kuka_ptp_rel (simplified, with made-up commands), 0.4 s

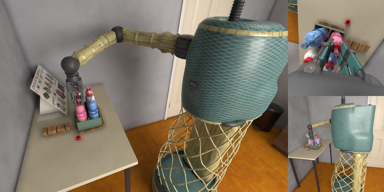R joints 92 65 79 106 88 80 -43, 699 -393 210, 0 1 -100, 100 -10 0, 25. Torso joints 735. Base. Camera 743 433 737, -44 -72 -54, -87 49 5

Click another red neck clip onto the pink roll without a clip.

PTP_REL {A1 0.41, A2 0.09, A3 0.07, A4 0.29, A5 0.19, A6 0.43, A7 0.18}
GRIP(38.7)
